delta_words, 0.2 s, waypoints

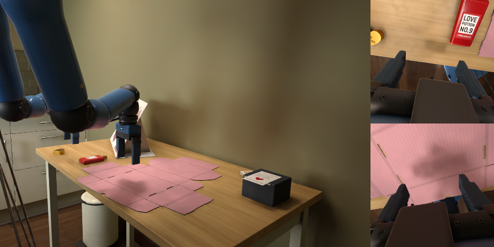R -197 288 971, 0 100 0, 66 0 -75, 94. L -505 287 1228, 0 100 0, 66 0 -75, 94. Base. Camera 390, 0 16 99, 100 -3 0

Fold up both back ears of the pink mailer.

R left 1 away 1 tipaway 0 L left 1 down 1 away 1 tipaway 0 B526488546
